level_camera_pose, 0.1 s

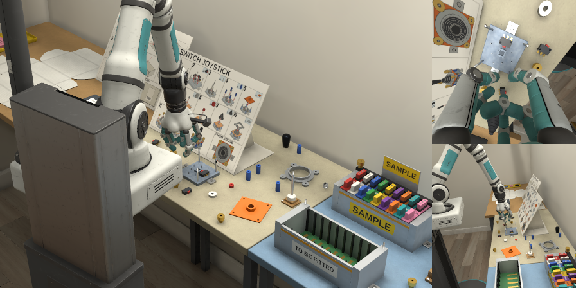R -105 1143 1858, 7 100 7, -97 8 -21, 33, tips 0 -26 147, 25 -8 147, -12 -17 93, -16 21 147, -25 -8 146. Base. Camera 2034, 0 52 86, 100 0 0
R474786714507600507403508479033t500500500i500500500m500500500r500500500l500500500 B500500500

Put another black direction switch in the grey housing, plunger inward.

R469786717504599512415510449033i499500500r500501500
